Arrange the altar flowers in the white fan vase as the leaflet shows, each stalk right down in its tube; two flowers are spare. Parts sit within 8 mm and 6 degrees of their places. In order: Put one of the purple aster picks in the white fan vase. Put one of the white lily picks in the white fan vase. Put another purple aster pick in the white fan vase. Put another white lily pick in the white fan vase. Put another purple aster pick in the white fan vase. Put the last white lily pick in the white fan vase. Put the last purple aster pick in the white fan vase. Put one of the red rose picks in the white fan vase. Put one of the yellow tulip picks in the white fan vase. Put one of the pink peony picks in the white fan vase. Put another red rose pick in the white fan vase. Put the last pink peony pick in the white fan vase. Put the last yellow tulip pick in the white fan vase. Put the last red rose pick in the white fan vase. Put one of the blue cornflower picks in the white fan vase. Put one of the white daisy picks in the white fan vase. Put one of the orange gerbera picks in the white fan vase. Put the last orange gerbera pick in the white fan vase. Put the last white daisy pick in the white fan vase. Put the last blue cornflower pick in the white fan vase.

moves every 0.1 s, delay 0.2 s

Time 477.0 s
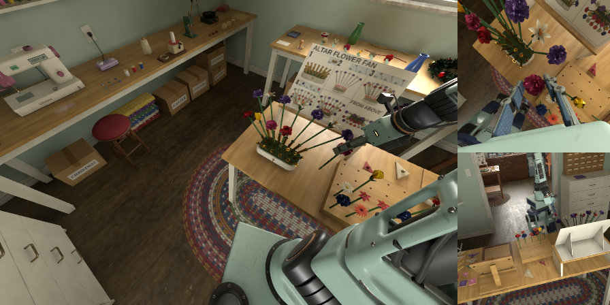C555 R598616341490595531592497539052e558499265

R459489529509488498500
R463492528508489498500
R472500524506492498500
R482507518505495499500
R491511511503497500500
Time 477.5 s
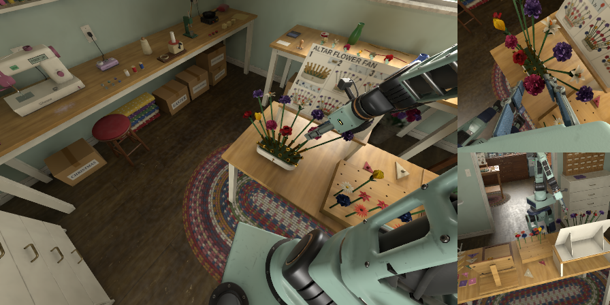C555 R576612356488590541581486556052e552498263

R497510506
R499506503
R500503501
hold
hold
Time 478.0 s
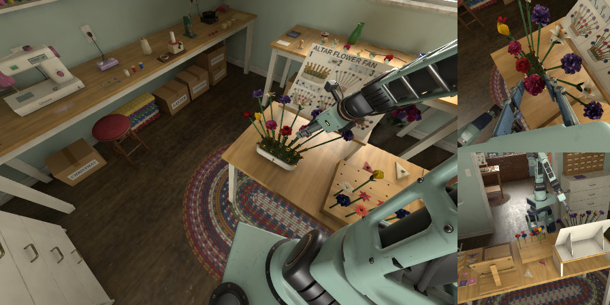C555 R574616359487589543580484558052e555499267

hold
R501501500
R501503500
R501506500
R501509501
R500511503
R500512504
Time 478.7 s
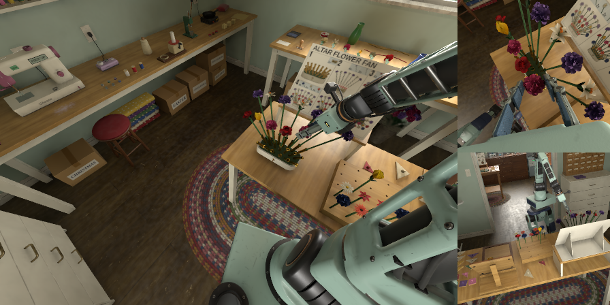C555 R574618359487589543580484558052e556499268

R500514504
R499516504
R500518505
R500518505
R500515505
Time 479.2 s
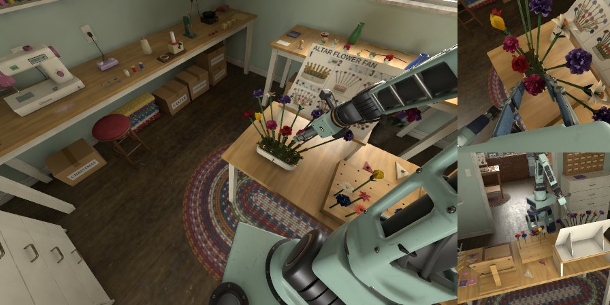C555 R574626361487589543580484558052e562502274

R500512504
R500508502
R500505501
hold
R499505502499500499500
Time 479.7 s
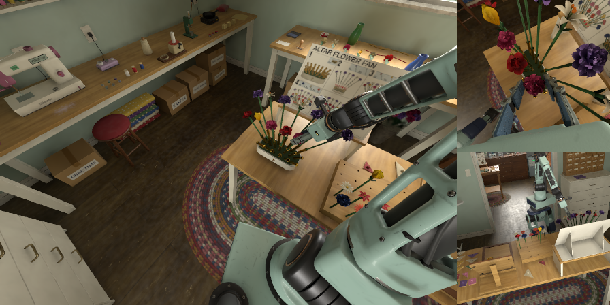C555 R574632364487589543580484558052e566504278

hold
hold
R501506501500500500519
hold
hold
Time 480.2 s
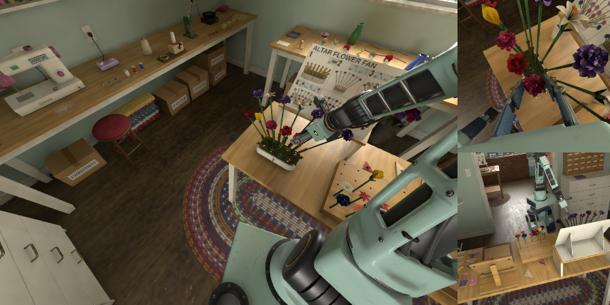C555 R574631364487589543580484558052e566504278

hold
hold
R500499500
hold
hold
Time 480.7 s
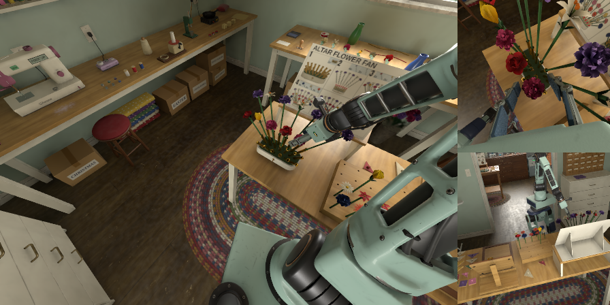C555 R574633363487589543580484558071e566504278

hold
R500497499
R500493497
R501483493
R504475488499500500500
R511474480498501501500
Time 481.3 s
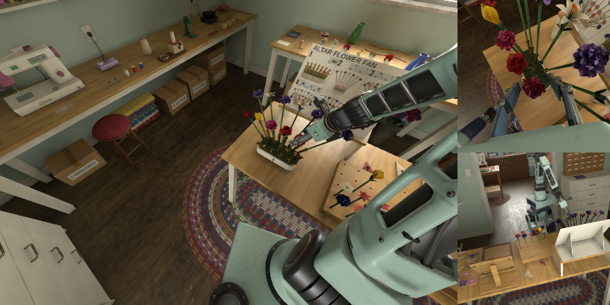C555 R574631362487590543580484558071e563502275

R518479473497502501486
R526488467496502501500
R531496462495503501500
R534500460495503502500
R535500460495503501500
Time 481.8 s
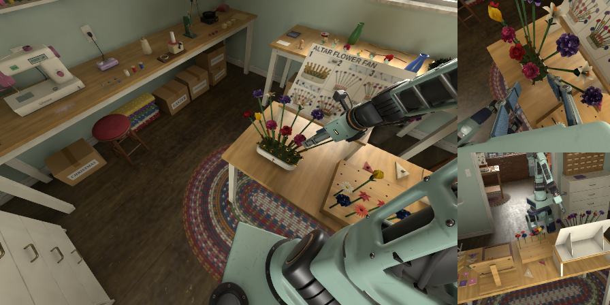C555 R584620348487591539582487556059e557498265

R537500465494503501500
R541501472494503501500
R546502481494503501500
R550501489494503501500
R553500494495504501500
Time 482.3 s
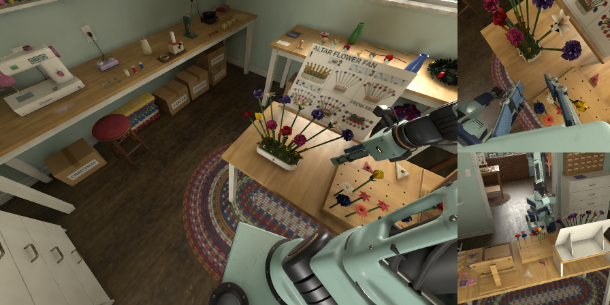C555 R602619331487594532585494552057e560499263

R553500497495504501500
R552501497495503500500
R551502497495503500500
R544504497496503500500
R535506497497503500500
